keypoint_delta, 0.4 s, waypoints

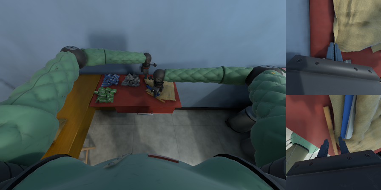R 110 630 492, 0 100 0, 57 0 82, 32. L 27 647 727, 0 100 0, -1 0 -100, 2. Base. Head 0 52. Camera 1434, 0 79 61, 100 0 0

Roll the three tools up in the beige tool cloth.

R492515502505501506499501493 L500500500500500504500500495 B500500500 E501500
